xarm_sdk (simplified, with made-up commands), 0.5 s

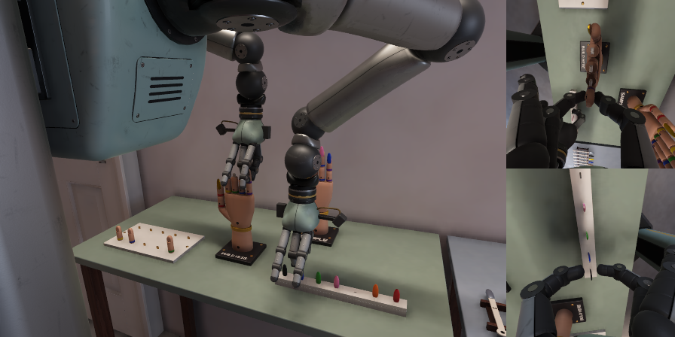R 362 -200 67, -8 0 -100, -100 1 8, 17, tips 0 -18 129, 23 102 129, 0 16 131, -23 102 129. L 455 -34 227, -9 3 -100, 99 -4 -9, 6, tips 0 12 143, 23 -87 141, 0 -12 145, -23 -77 145. Base. Camera -251 -394 473, 86 43 -27, 43 -90 -5
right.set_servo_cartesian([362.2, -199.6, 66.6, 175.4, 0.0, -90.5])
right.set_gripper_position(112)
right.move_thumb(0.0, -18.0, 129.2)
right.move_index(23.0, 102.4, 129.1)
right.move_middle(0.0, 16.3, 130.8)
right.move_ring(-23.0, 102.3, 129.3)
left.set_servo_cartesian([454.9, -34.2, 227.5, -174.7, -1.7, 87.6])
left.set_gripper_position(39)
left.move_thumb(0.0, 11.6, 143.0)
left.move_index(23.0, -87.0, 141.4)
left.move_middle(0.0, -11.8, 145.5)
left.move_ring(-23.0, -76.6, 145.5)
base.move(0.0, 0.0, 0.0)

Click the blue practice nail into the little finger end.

right.set_servo_cartesian([361.7, -199.9, 41.6, 175.3, 0.0, -90.0])
right.set_gripper_position(32)
right.move_thumb(0.0, -13.0, 129.2)
right.move_index(23.0, 102.5, 129.0)
right.move_middle(0.0, 9.5, 130.8)
right.move_ring(-23.0, 102.6, 128.9)
left.set_servo_cartesian([455.0, -33.3, 228.5, -174.7, -1.8, 87.6])
left.set_gripper_position(44)
left.move_thumb(0.0, 12.6, 143.0)
left.move_index(23.0, -84.0, 143.4)
left.move_middle(0.0, -12.2, 144.9)
left.move_ring(-23.0, -76.8, 145.4)
base.move(0.0, 0.1, 0.0)
